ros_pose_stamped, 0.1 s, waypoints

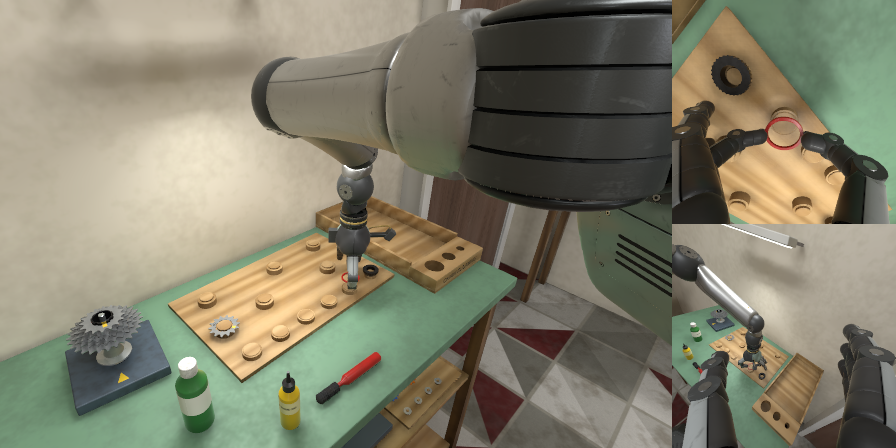R 513 -113 537, 51 81 -28, 85 -43 31, 126, tips 0 -75 145, 23 74 147, 0 74 147, -23 74 147. L 589 183 46, 0 0 -100, -97 25 0, 35, tips 0 27 129, 23 -83 142, 0 -25 131, -23 -88 140. Base. Camera -116 427 603, 84 -24 -49, -27 -96 2
right_pose: {position: {x: 0.5128, y: -0.1132, z: 0.5368}, orientation: {x: -0.627, y: -0.496, z: -0.567, w: 0.199}}
right_gripper: {position: 0.1261}
right_thumb: {thumb_x: 0.0000, thumb_y: -0.0753, thumb_z: 0.1451}
right_index: {index_x: 0.0230, index_y: 0.0736, index_z: 0.1467}
right_middle: {middle_x: 0.0000, middle_y: 0.0736, middle_z: 0.1467}
right_ring: {ring_x: -0.0230, ring_y: 0.0736, ring_z: 0.1467}
left_pose: {position: {x: 0.5892, y: 0.1829, z: 0.0457}, orientation: {x: 0.613, y: -0.790, z: 0.001, w: 0.000}}
left_gripper: {position: 0.0346}
left_thumb: {thumb_x: 0.0000, thumb_y: 0.0272, thumb_z: 0.1288}
left_index: {index_x: 0.0230, index_y: -0.0826, index_z: 0.1424}
left_middle: {middle_x: 0.0000, middle_y: -0.0251, middle_z: 0.1309}
left_ring: {ring_x: -0.0230, ring_y: -0.0884, ring_z: 0.1402}
base: {forward: 0.0000, left: 0.0000, turn_left: 0.000}

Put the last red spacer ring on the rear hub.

right_pose: {position: {x: 0.5126, y: -0.1128, z: 0.5369}, orientation: {x: -0.627, y: -0.496, z: -0.567, w: 0.198}}
left_pose: {position: {x: 0.5868, y: 0.1948, z: 0.0808}, orientation: {x: 0.616, y: -0.787, z: 0.001, w: -0.002}}
left_gripper: {position: 0.0205}
left_thumb: {thumb_x: 0.0000, thumb_y: 0.0236, thumb_z: 0.1281}
left_index: {index_x: 0.0230, index_y: -0.0822, index_z: 0.1426}
left_middle: {middle_x: 0.0000, middle_y: -0.0195, middle_z: 0.1289}
left_ring: {ring_x: -0.0230, ring_y: -0.0886, ring_z: 0.1401}
base: {forward: -0.0001, left: -0.0004, turn_left: 0.000}
